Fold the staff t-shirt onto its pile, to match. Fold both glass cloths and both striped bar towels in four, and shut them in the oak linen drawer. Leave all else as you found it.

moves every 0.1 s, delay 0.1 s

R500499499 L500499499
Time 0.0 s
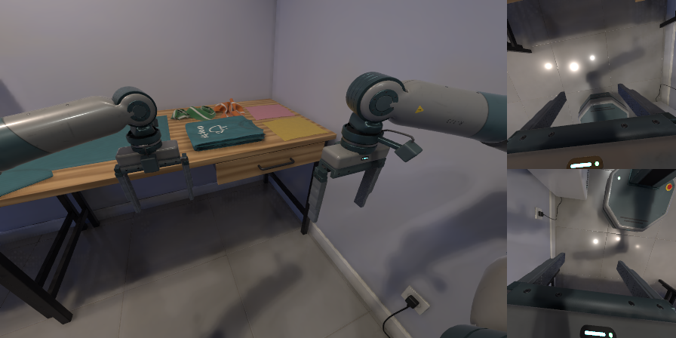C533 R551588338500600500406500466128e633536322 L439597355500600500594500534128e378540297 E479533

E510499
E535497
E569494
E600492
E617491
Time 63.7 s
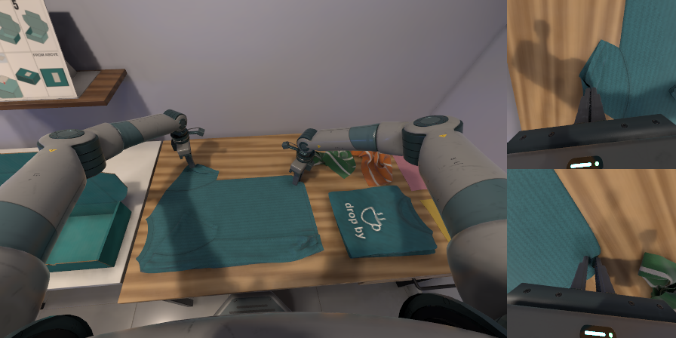C552 R551695382500600501562500579016e602580332 L428686401500600500527500404002e398584327 E497552

hold
R499502496500500500496
R498502495
R498502495500500500495
hold
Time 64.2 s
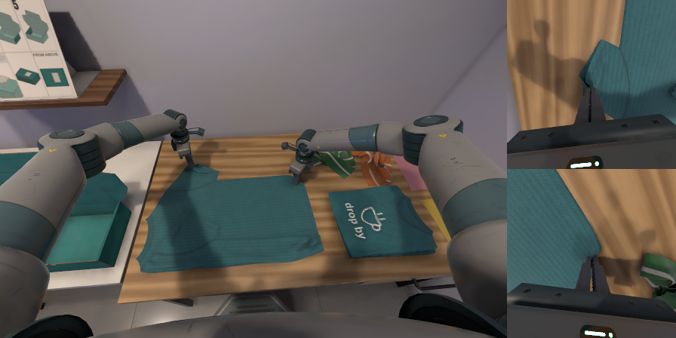C552 R550695381500600501562499579003e602580332 L428686401500600500527500404002e398584327 E497552

R499502496
hold
hold
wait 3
R500500496
R500498496
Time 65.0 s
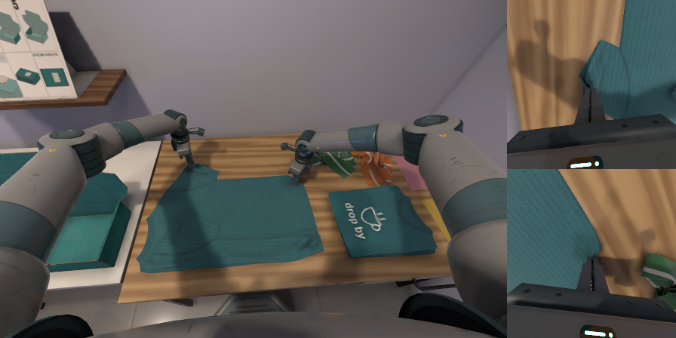C552 R550695381500600501562499579003e602580332 L428686401500600500527500404002e398584327 E497552

R500494495
R500491495
R500488494
R501487495
R501489496
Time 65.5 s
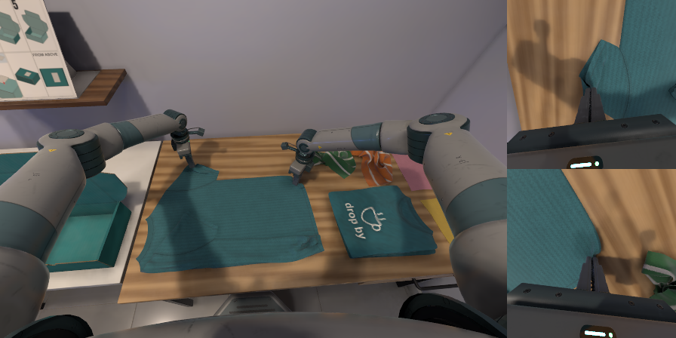C552 R550691379500600501562499579003e604577331 L428685400500600500527500404002e398584327 E497552

R501492497
hold
hold
hold
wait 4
R500498498 L500496495
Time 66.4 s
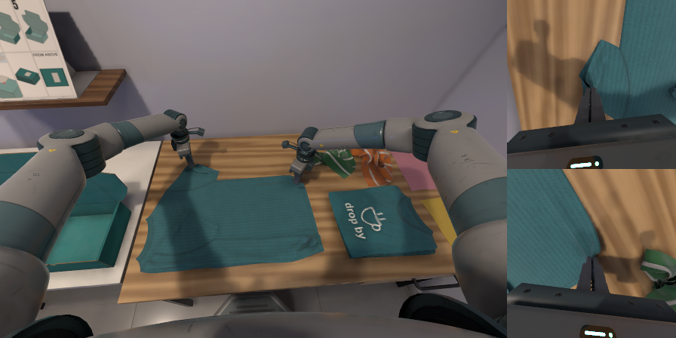C552 R550689378500600501562500579003e605576331 L428686400500600500527500404002e398584327 E497552

R500497496 L500493490
R500495494 L501487484
R500494492 L502483478e479487493
R500493491 L502479473e476484492
R500493490 L502478470e475483491
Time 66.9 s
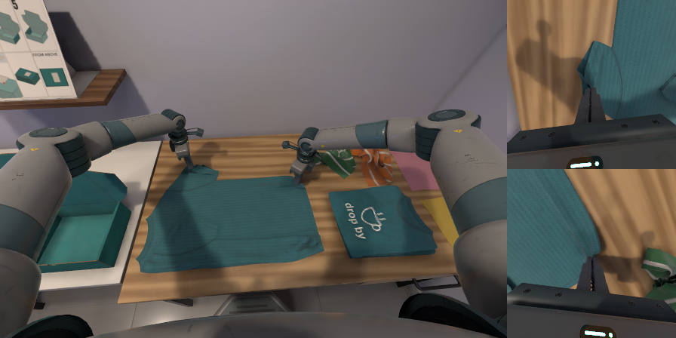C552 R550688376500600501562500579003e607575330 L428680394500600501527501404002e389579324 E497552

R500493490 L502477469
R501493490 L502477468
R501493490 L502476469
R501493489 L503476469
R501493489 L503475469
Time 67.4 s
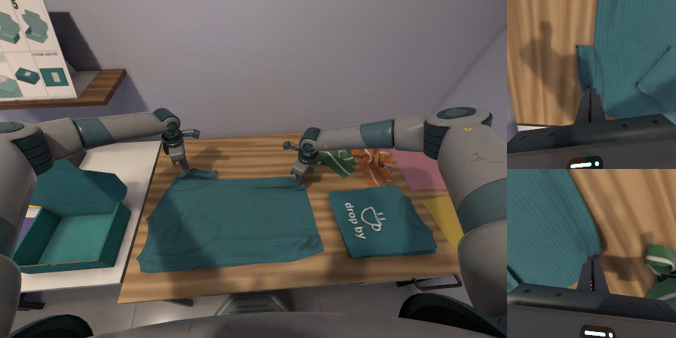C552 R550685372500600501562500579003e610573330 L429670381500600501527501404002e377572319 E497552

R501493489 L503473469
R501492489 L502471469
R501492489 L502470470
R501492489 L502471470
R501493489 L503473469e487484491
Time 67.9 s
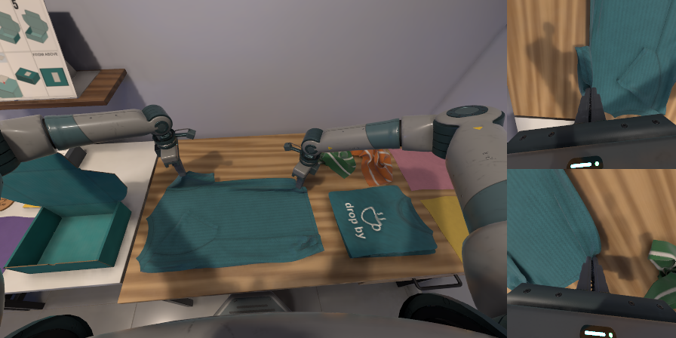C552 R550682368500600501562500579003e613571328 L430658368500600501527501404002e368566313 E497552

R501494489 L503476469
R501495489 L503481469
R501497489 L503489470
R501499490 L502497470
R501501490 L503506469
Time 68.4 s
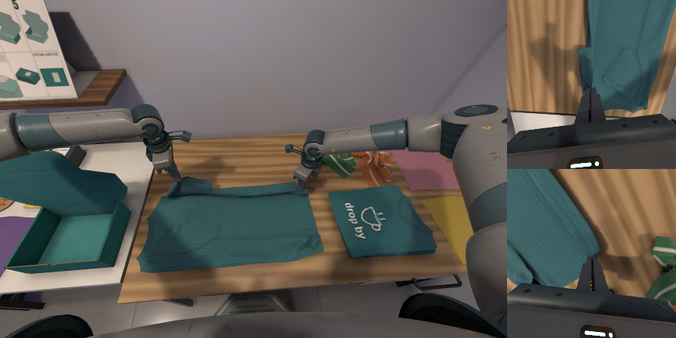C552 R550680364500600501562500579003e615570327 L431651355500600501527501404002e362561308 E497552

R501502490e500499500 L503513469
R501503490 L503519469
R501503491 L503523469
R501504491 L502527469
R501504491 L502528470
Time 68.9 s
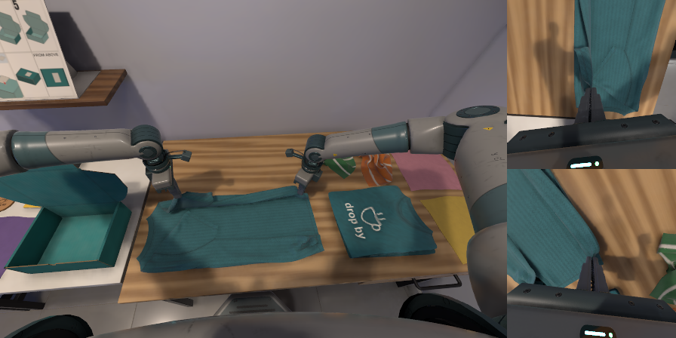C552 R551682360500600501562500579003e616571327 L432660341500600501527501404002e360567304 E497552

R501504491 L502527470
R501504491 L503526470
R501504490 L503525470e499513495
R501504490 L503525470e500514495
R501504490 L503524471
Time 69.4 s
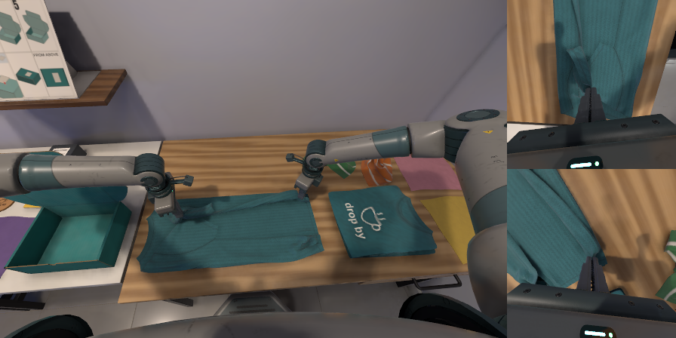C552 R551684356500600501562500579003e617572326 L433672329500600501527501404002e358574301 E497552

R501504491 L503524472
R501504491 L502523474
R501503491 L502522476
R501502493 L502517480
R501501495 L502512485
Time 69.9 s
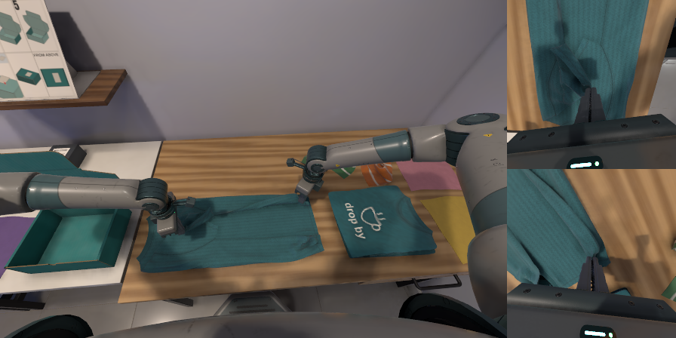C552 R551686353500600501562500579003e618574325 L434682318500600500527500404002e358581298 E497552

L501506492
R500500498
hold
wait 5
L500499500
hold
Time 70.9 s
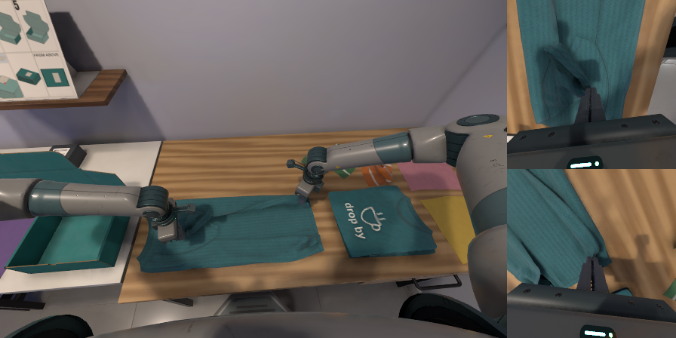C552 R551687352500600501562500579003e618574325 L434684316500600500527500404002e358583297 E497552

hold
hold
R501499498501500500500 L501500498502500500500
R501498498503500500500 L501499496504500500500
R501498497506500500500 L501499494507500501500
R501498496508500500500 L501499492510500501500
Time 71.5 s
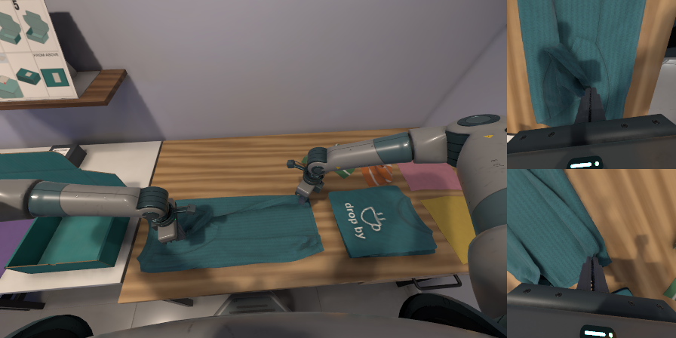C552 R551687352500600503562498579003e619574324 L434684316500600503527503404002e358584296 E497552

R502498495510500501500 L501499490512500501500
R502498495511500501500 L501499489514500501500
R501497495512500501500 L502499489514500500500
R501497495512500500500 L502499490514500500500
R501497496511500500500 L501499491514500500500
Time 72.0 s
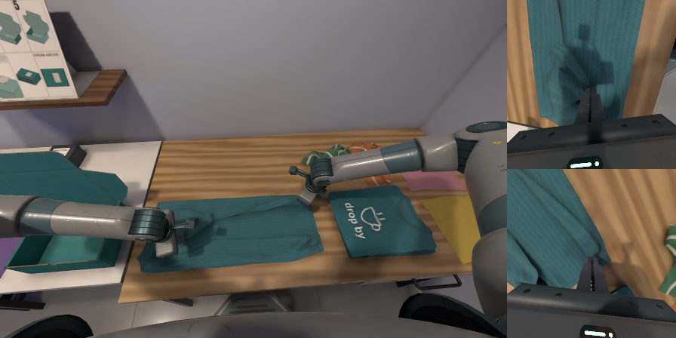C552 R552686350499598518562486577003e624577320 L434684312499598522527521406002e356589289 E497552

R501498496510500500500e506506494 L501499491513500501500e500515489
R501498497508500501500 L501498492510500501500
R501498498506500501500 L502498495507500500500
R501499498504500500500 L501498497504499500500
hold
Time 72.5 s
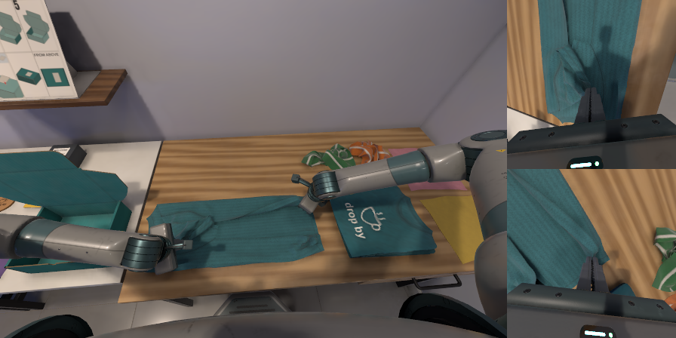C552 R552685350498595530562477575003e626579317 L435683309499593537527536411002e355594286 E497552

L500500498501500500500
hold
hold
R500499499
R500499499500500500510 L500499499500500500510
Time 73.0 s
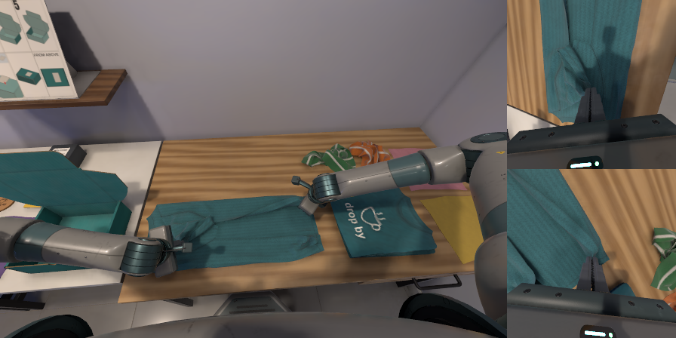C552 R552685349499595532562476575003e626579317 L435684309499593538527537411002e355595285 E497552

R501500498500500500509
R501500497500500500515 L500500497500500500517
R502502494 L500501493
R503503492500500500507 L501502489500500500506
R504504490 L501502487
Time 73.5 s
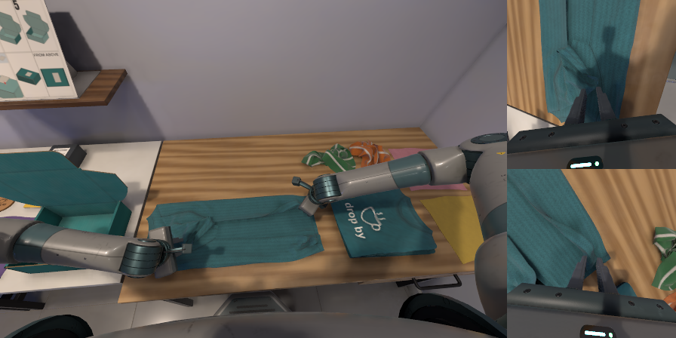C552 R553686348499595531562476575030e627580316 L434684307499593538527537411030e355595284 E497552

R504504491 L501502487
L501501491
R501501497
hold
hold
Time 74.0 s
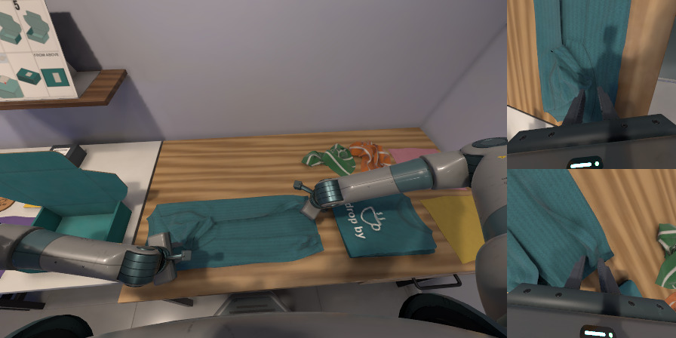C552 R553687346499595531562476575030e627581315 L435685304499593538527537411030e355597283 E497552

hold
R501499493499500500500 L500499497499500500500
R502500486498500500503 L500499494498500500503
R503500476496500500500 L500499490496500500500
R504501470495500500500e505499496 L501498487494500500500
R505500469494500500500 L501497486493500500500
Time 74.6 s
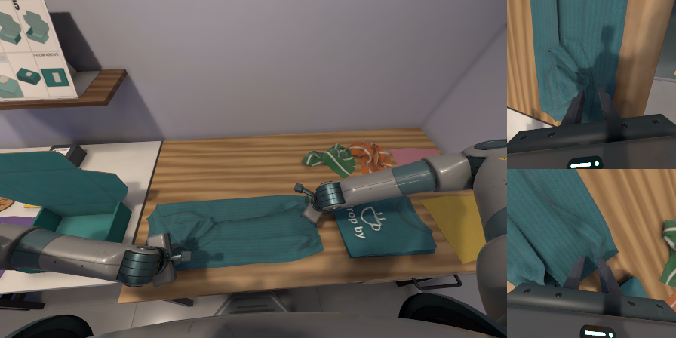C552 R554687339499596528562479576033e629581314 L435685301499594534527533410033e355596283 E497552

R505499473493499499504 L501494486492500500504
R505492481492496499500 L502489487491500500500
R505484488492493498503 L503482488490500500503e499485513
R505473493491490498500 L503479492491500500500e500484514
R505468496491489498500 L503484496494500500500e500488511
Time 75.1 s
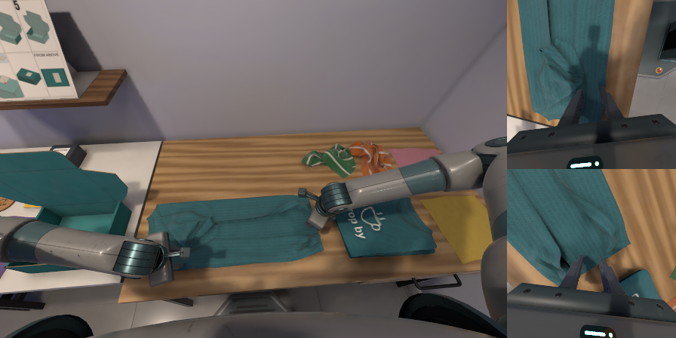C552 R556683331499599516556487582040e631576314 L435679296499598521527520406040e355592286 E497552

R503475498494492498500 Le500494506
R501487498
R500496498 L500499498499500500500
hold
hold
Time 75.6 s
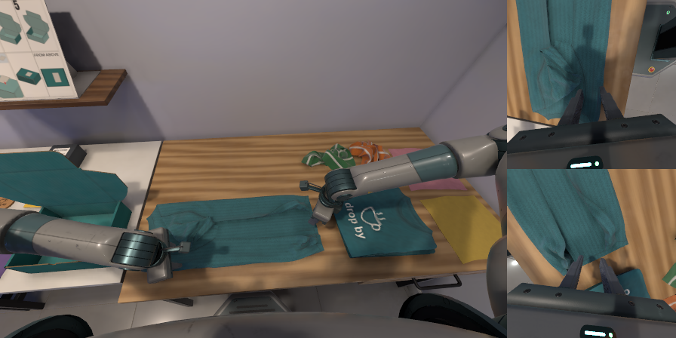C552 R557677331500599511550491586040e632570315 L436677296499598518527517405040e355590288 E497552

hold
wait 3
R499499499 B500499500
R498499499 B500498500
R496499499 B500496500
R495500498 B501495500
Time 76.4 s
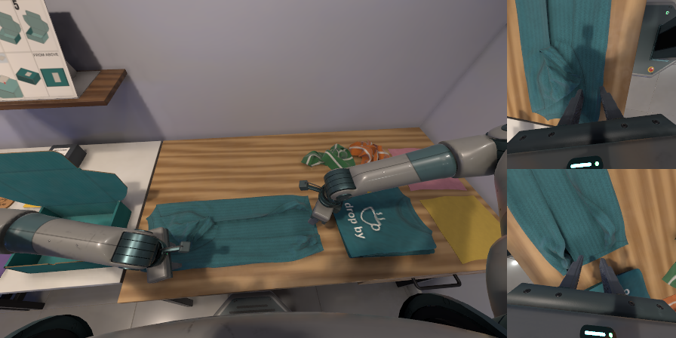C552 R557677331500599511550491586040e631570315 L436678296499598518527517405040e355590288 E497552

R494500498 B501494500
R492500498 B500493500
R491499498 B500492500
R489499497 B501491500
R488499498e490501509 B501490500
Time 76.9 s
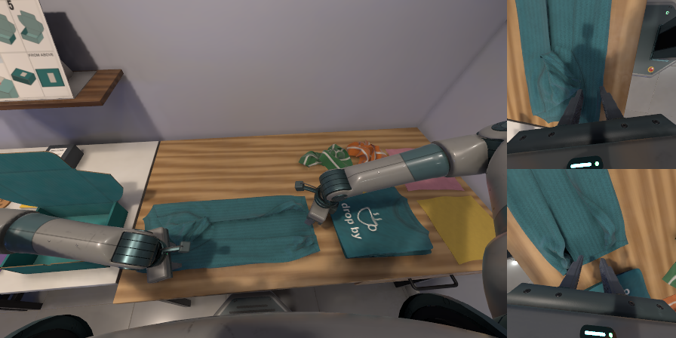C552 R553677330500599511550491586040e628571318 L436677296499598518527517405040e355590288 E497552

R487500498e489501510 B501489500
R487499498e488501510 B501488500
R486499497 B501487500
R484499497 B501486500
R483500497 B501485500
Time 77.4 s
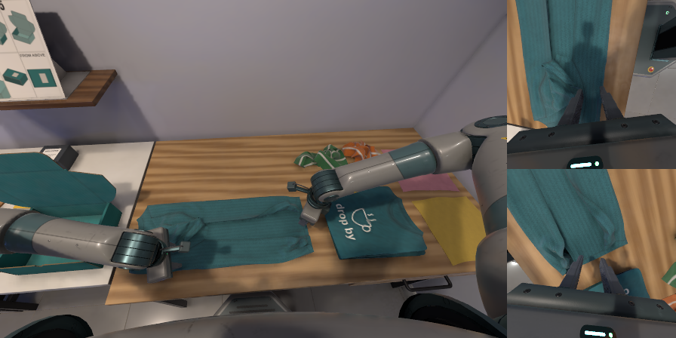C552 R547677330500599511550491586040e623572322 L436677296499598518527517405040e355590288 E497552

R483500497 B501485500
R483499497 B501485499
R481499497 B501484499
R480499497500499501500e482502511 B501483500
R480499497e481503511 B501483500
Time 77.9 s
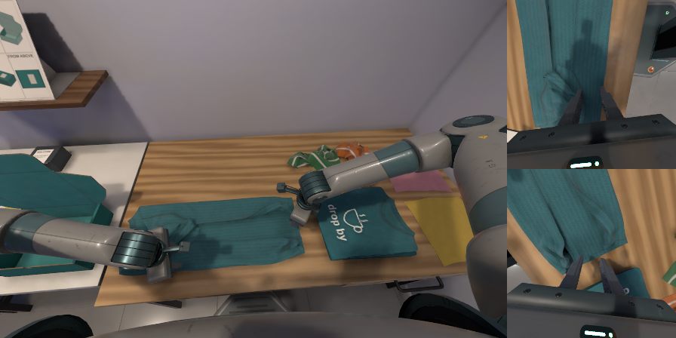C552 R538677329500599511549491586040e616575326 L436678296499598518527517405040e355590288 E497552

R481499497e482503510 B501483500
R480499496500500500500 B501483500
R480499496 B501483500
R480500496 B501483500
R480500497 B501483500
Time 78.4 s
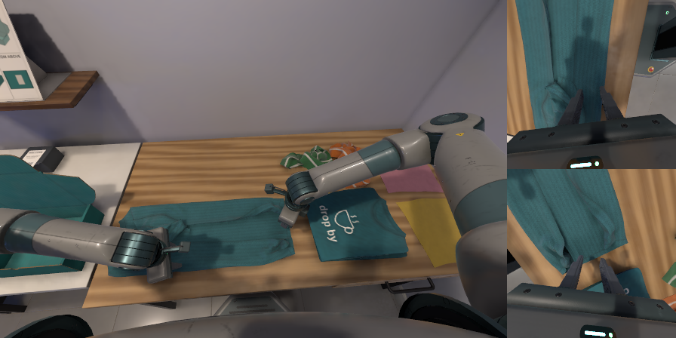C552 R529677328499599511549491587040e607577330 L436678296499598518527517405040e355590288 E497552

R481499497 B501484500
R481499497 B501484500
R481499496 B501484500
R481499496e480502508 B501484500
R482499497 B501485499
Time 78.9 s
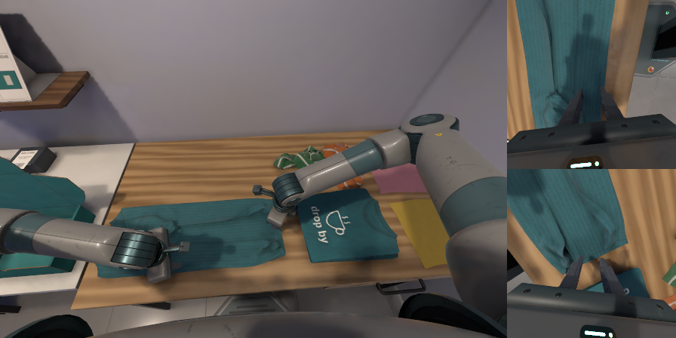C552 R520677327499599511549491587040e599580334 L436678296499598518527517405040e355590288 E497552

R483499498 B501486499
R484499498 B501486500
R485499497 B501487500
R486499497 B501488500
R487500497 B501489500
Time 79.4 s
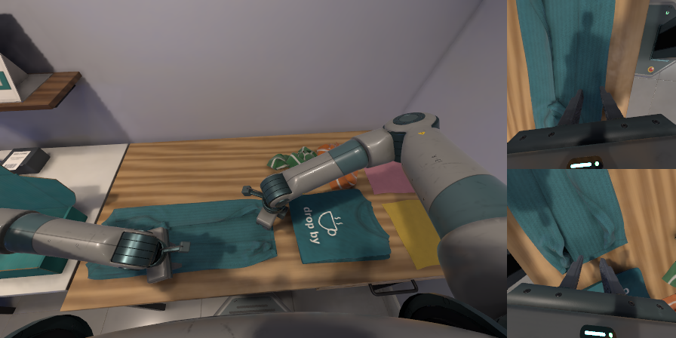C552 R513677326499599511549491587040e591581336 L436677296499598518527517405040e355590288 E497552

R488500497 B501489500
R489500497 B501491500
R491499498 B501492500
R492499498 B500493500
R493499498 B500494500
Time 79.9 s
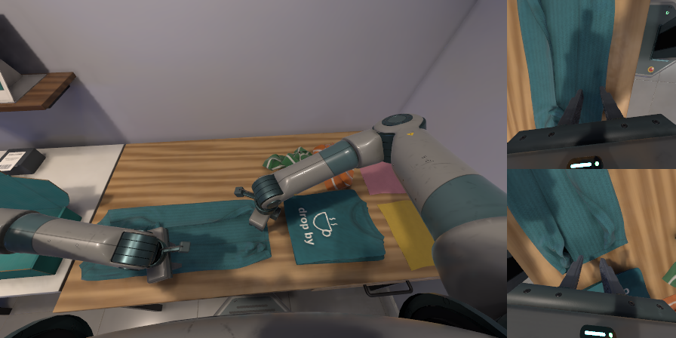C552 R508677326499599511549491587040e587583337 L436677296499598518527517405040e355590288 E497552

R494499498 B500495500
R495499499 B500496500
hold
R499499499 B500499500
hold
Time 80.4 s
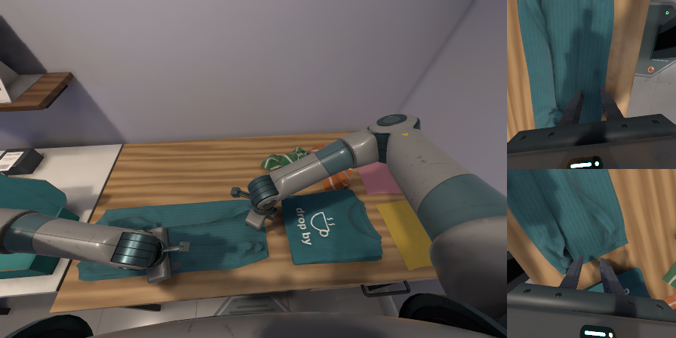C552 R506677325499599511549491587040e585583337 L436677296499598518527517405040e355590288 E497552

hold
hold
R501499501500501500500 L504498500500498500500
R500498503499503500500 L508497500499495500500
R499497507499506500500 L514495500498491499500
R498496510498509501500 L519494501497488499500
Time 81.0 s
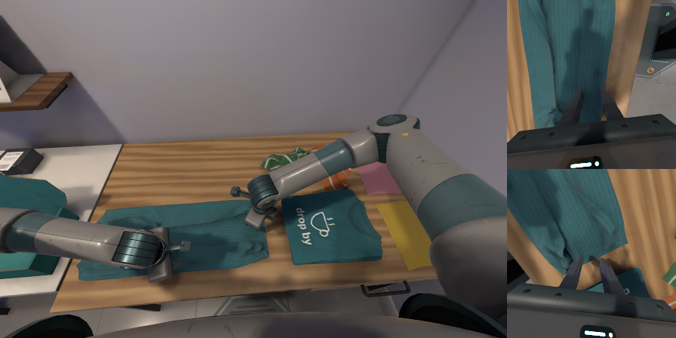C552 R506676326500599510551491586040e585583338 L438677296499599517531517406040e357592290 E497552

R498496511498510501500 L524493502497485498500
R498497512498511501503 L526494502496484498503
R498497513498512501500 L528494502496483498500
R498498513498512500500 L528495502496483499500
R498498513497512500500 L529496502496483499500
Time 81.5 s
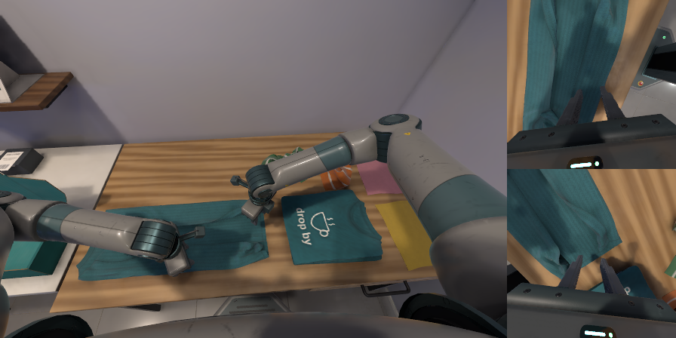C552 R505675332500600507565495576043e585583337 L448675297498599511552510415043e367598298 E497552

R498498513497512501500 L530497502496483498500e527513519
R498498513498512501500 L530497503496482498500
R498498513498512501500 L530498503496482498500
R498499512498512500500 L530498502496483498500
R498499512498512500500 L531499502497483498500
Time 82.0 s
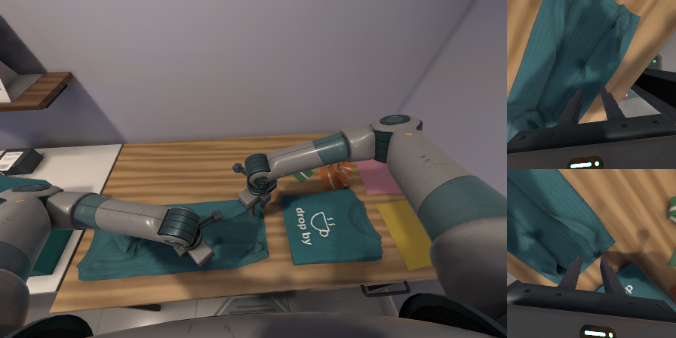C552 R504675338500600503578498563043e585583337 L460673298498600504573504432043e379605305 E497552

R498499512498512501500 L531499502497483498500
R498499512499512501500 L532500503498482499500
R498500512499513501500e497499501 L532501502499482499500
R498502512500514500500e495501501 L533502502500482500500
R498503512500514500500 L533503503500483500500
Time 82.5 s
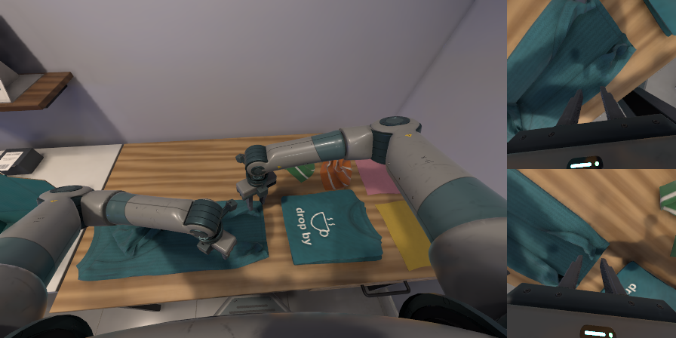C552 R502675344500600500588500547043e584584337 L474674299500600500589500454043e392613308 E497552

R498504511500514500500 L534504503500483500500
R498504512500514500500 L534505503500482499500
R498505512500514500500 L534506503501482499500e533516501
R498506512501513500500 L535508502501482500500e534515501
R498507511501513500500 L535509503501482500500e535514501
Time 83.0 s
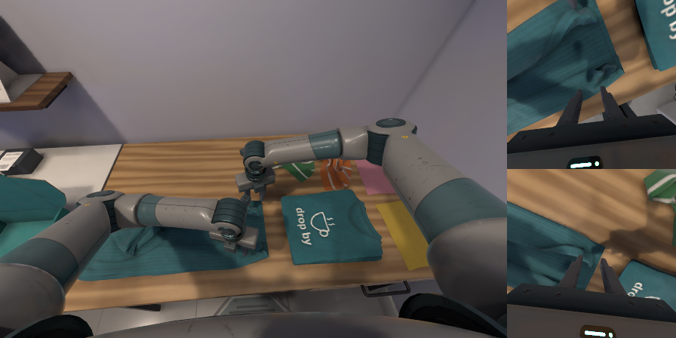C552 R501677349500600499596500527043e582586337 L489676301500600500598500480043e408621309 E497552

R498507510501513500500 L534509502500483500500e533509504
R499507509500512500500 L532509502500485499500e529502508
R499505508500510500500 L525507502501488499500e523499507
R499504506500507500500 L518505502501491500500
L510502500
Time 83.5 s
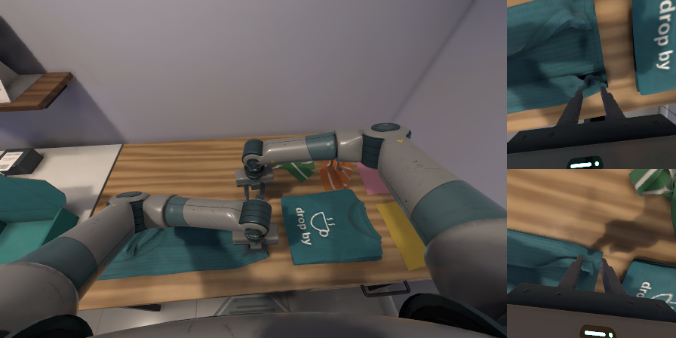C552 R501681354500600499600500509043e580589336 L503680302500600500600500504043e420623311 E497552

hold
hold
hold
R499501499500500500503 L499501499500500499503
R499503499 L499503499
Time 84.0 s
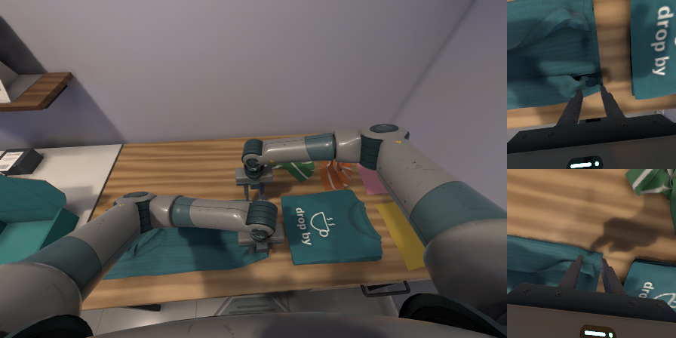C552 R501681355500600500600500507043e580589336 L505681302500600500600500507044e421624311 E497552

R498506498 L499507498500500500500
R497509497 L498510498
R497511497 L498512497
R497513498501500500504 L498513498500500500503
R498513499 L499513498
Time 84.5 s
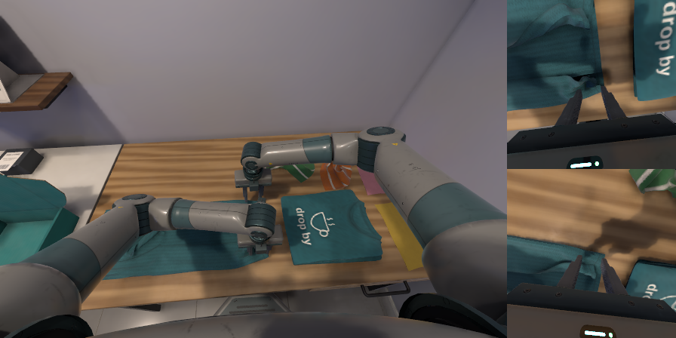C552 R500685354500600499600500507050e578592335 L504685302500600500600500507049e420625309 E497552

R498513499 L499514498
R499513499 L500514498
R500514499 L500514499
R500513499 L500512499
R500512499 L500511499
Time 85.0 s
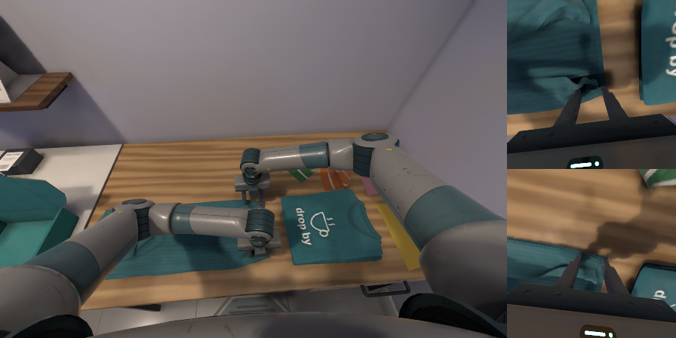C552 R499691354500600500600500507050e577596334 L504691302500600500600500507049e420627306 E497552

R500509499 L500509499
R500506499 L500507499
R500503499
hold
hold
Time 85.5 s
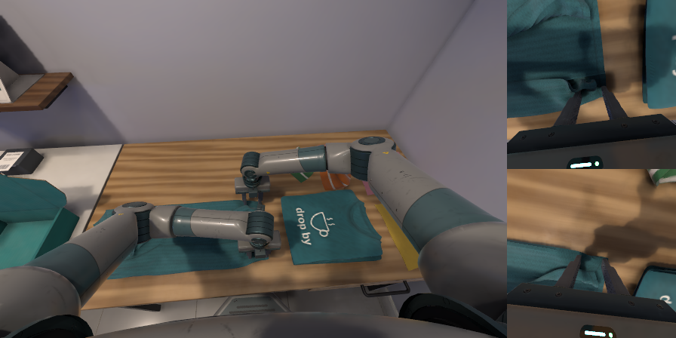C552 R499694355500600500600500507050e576597334 L504694302500600500600500507049e420628306 E497552

R500502499500500500494 L500503500500500500494
R499502499 L499503500
R499502499500500500493 L498502499500500500494
R498502499
R498502498500500500494 L497503499500500500494
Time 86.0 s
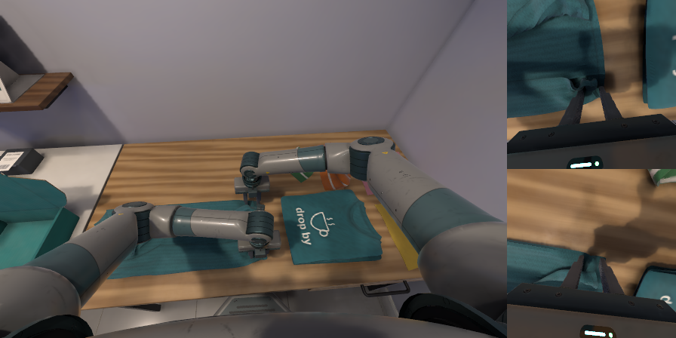C552 R499694355500600500600500507038e576597334 L504694302500600500600500507038e419628306 E497552

hold
R498502498500501500493 L496502499500500500493
hold
R498502499500500500494 L496503499500499500493
R498502499 L496503499
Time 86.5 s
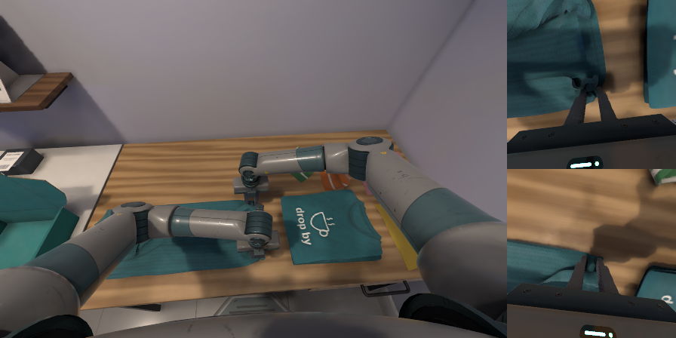C552 R498694354500600500600500507019e575597334 L503694302500600500600500506019e418628306 E497552

R498502499500500500493 L496503499500500500494
R497502499
R497502499500500500495 L496503499500500500495
hold
R498502498 L496503499
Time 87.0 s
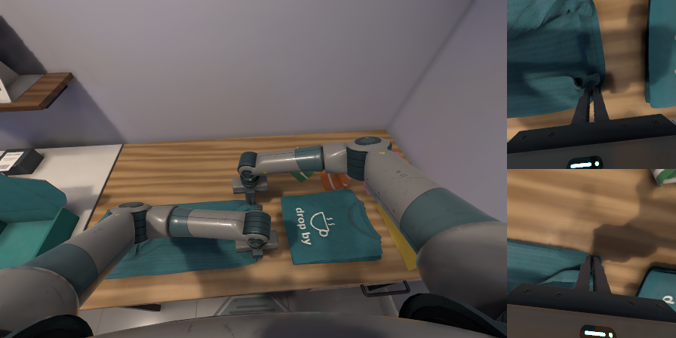C552 R497694355500600500600500507007e574597334 L502694302501600500600499507009e417628305 E497552

R497502498 L496503499
L495503499
R497502499
hold
hold
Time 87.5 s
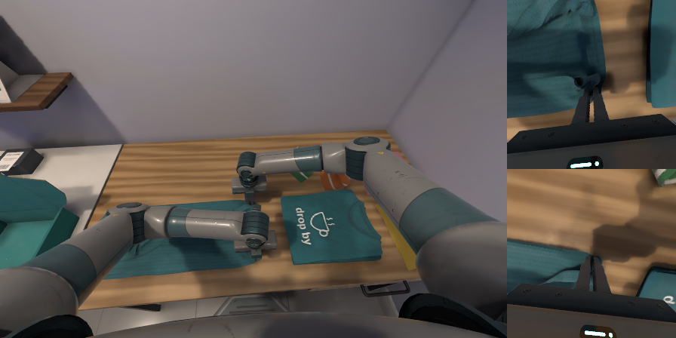C552 R496694354500600500600500507007e573597334 L501694302501600500600499507009e416628305 E497552

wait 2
R499500498 L498501499
R500498499 L498498499e501497504
R500493499 L499494498e502496505
R501489499 L500490497500500501495
R501485499500500501495 L501486495
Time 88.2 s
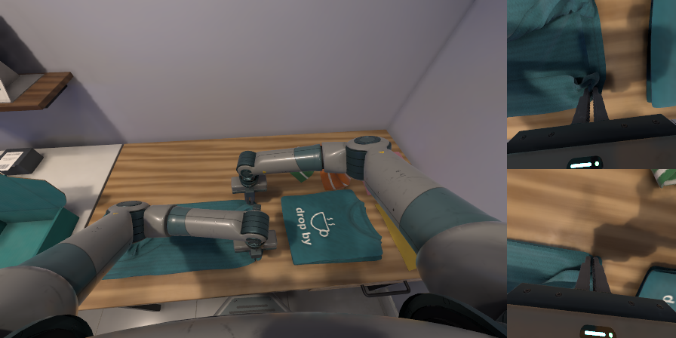C552 R496692354500600500600500507006e574596334 L501692301500600500600500507004e417627306 E497552

R502483500 L502483495
R502483500 L502483496
R502484501 L502484497
R501488500 L501488497
R500491500 L501491498
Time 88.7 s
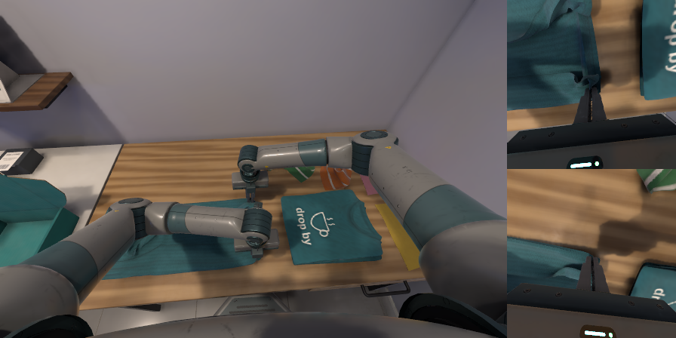C552 R497686354499600500600501507004e576593335 L502686300500600500600500507004e418626308 E497552

R500495499
hold
L500499498
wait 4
L500500499
hold
hold
R501498499 L500499498
